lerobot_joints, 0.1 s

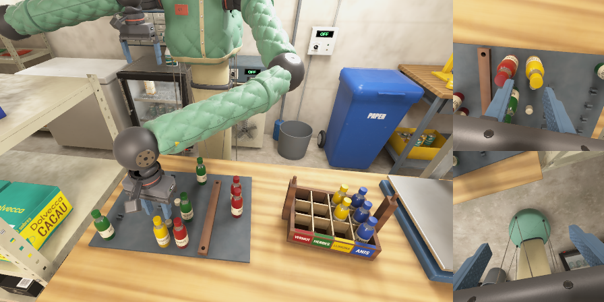R joints 79 43 -75 140 -90 101 -85, 488 -98 398, 0 0 -100, 0 -100 0, 110. L joints 68 23 -73 66 68 -88 36, 965 120 165, 0 0 -100, -8 -100 0, 42. Torso joints 918. Base. Camera 1276 359 643, -77 -14 -62, -18 98 -1
{"right_j1.pos": 79.0, "right_j2.pos": 43.4, "right_j3.pos": -75.1, "right_j4.pos": 139.8, "right_j5.pos": -90.1, "right_j6.pos": 100.9, "right_j7.pos": -84.6, "right_grip.pos": 100, "left_j1.pos": 68.3, "left_j2.pos": 22.7, "left_j3.pos": -73.4, "left_j4.pos": 65.8, "left_j5.pos": 68.4, "left_j6.pos": -88.5, "left_j7.pos": 35.9, "left_grip.pos": 38, "t1.pos": 918.5, "forward.pos": 0.0, "left.pos": 0.0, "turn_left.pos": 0.0}

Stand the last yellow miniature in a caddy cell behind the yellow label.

{"right_j1.pos": 79.0, "right_j2.pos": 43.3, "right_j3.pos": -75.1, "right_j4.pos": 139.9, "right_j5.pos": -90.2, "right_j6.pos": 100.9, "right_j7.pos": -84.6, "right_grip.pos": 100, "left_j1.pos": 68.4, "left_j2.pos": 21.7, "left_j3.pos": -73.9, "left_j4.pos": 65.3, "left_j5.pos": 68.4, "left_j6.pos": -88.0, "left_j7.pos": 36.5, "left_grip.pos": 38, "t1.pos": 918.8, "forward.pos": 0.0, "left.pos": -0.1, "turn_left.pos": 0.0}
